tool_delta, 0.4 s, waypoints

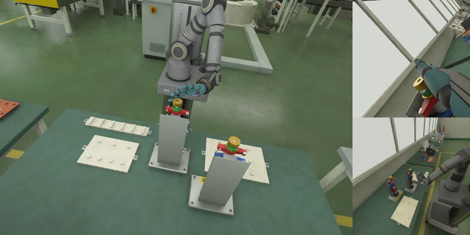R 106 396 537, 7 0 -100, -100 0 -7, 24, tips 46 87 63, 22 121 81, 4 127 89. Base. Camera 721, 7 66 75, 100 -10 0

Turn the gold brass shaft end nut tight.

R499534550500500500501i500499501m500503496 B500500500
